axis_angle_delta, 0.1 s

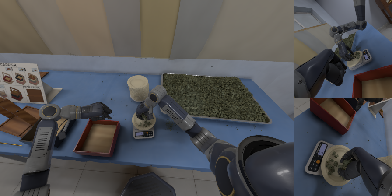R 462 -81 810, -3 -25 -97, 39 89 -24, 21, tips 15 29 124, 21 65 125, 4 64 125, -13 65 122, -28 67 109. L 452 119 899, 15 -49 -86, 1 87 -50, 0, tips 21 -44 80, 17 -47 124, 6 -43 75, -10 -40 66, -22 -38 60. Base. Head -12 47. Camera 111 -16 1382, 67 -14 -73, -21 -98 0

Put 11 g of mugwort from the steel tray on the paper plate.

right gripper: 3.8; thumb: 0.0 -1.1 0.0; index: 0.0 1.2 0.0; middle: 0.0 1.1 0.0; ring: 0.0 0.9 0.0; little: 0.1 1.1 0.0
left position: 0.0 0.0 0.0; thumb: 0.0 0.0 0.0; index: 0.0 -0.1 0.1; middle: 0.0 0.0 0.0; ring: 0.0 0.0 0.0; little: 0.0 0.0 0.0
base: 0.0 0.0 0.0
